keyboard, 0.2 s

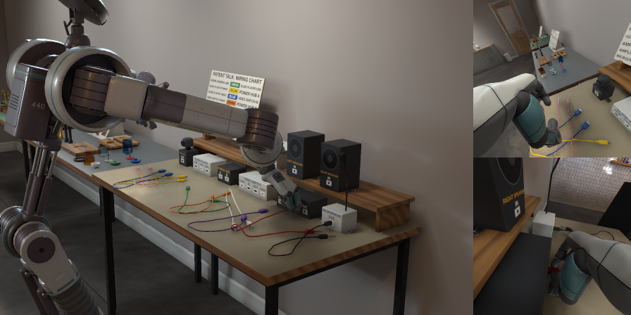R 211 749 2055, 29 94 17, 42 3 -91, 1, tips 19 42 133, 27 72 137, 9 56 79. L -380 535 2497, 20 97 14, 59 0 -81, 20, tips 24 -30 134, 25 -87 135, 8 -54 93. Base. Camera 1571, 0 26 97, 100 0 0

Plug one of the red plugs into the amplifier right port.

R> index 0 1 0
